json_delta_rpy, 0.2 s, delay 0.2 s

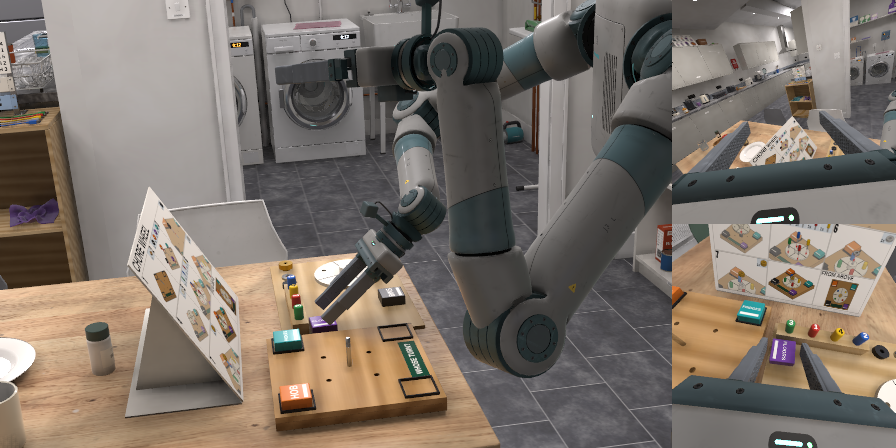R 615 -56 52, 72 18 -67, 23 -97 -1, 60. L 573 206 539, 70 -70 -14, -71 -70 -11, 128. Base. Camera 484 1402 738, 7 -94 -33, -100 -5 -6

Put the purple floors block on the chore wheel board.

{"right": {"position": {"x": 1.3, "y": 0.0, "z": -2.4}}}
